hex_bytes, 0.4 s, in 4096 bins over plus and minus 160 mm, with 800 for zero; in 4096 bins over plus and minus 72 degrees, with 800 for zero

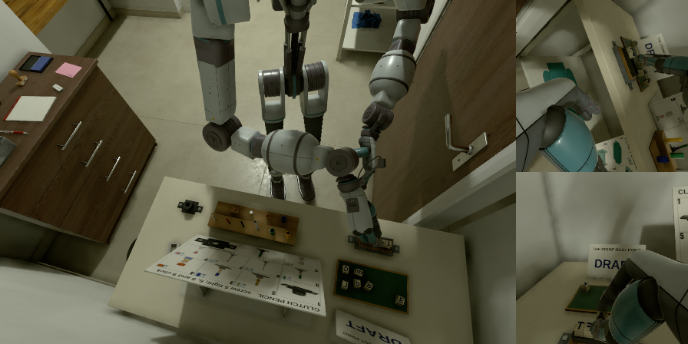R 277 816 182, 53 76 -37, -32 -23 -92, 3, tips 21 41 153, 25 74 155, 9 55 79. L 225 877 423, -88 15 -45, -46 -47 75, 119, tips 21 14 152, 30 -130 154, 6 -130 154. Base. Camera 890, -9 89 45, 100 10 0

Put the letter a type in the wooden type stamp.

7EC7EC8197E38087F5FF8800800800800800800800800800800800800800800800000800800800800800800800800800800800800
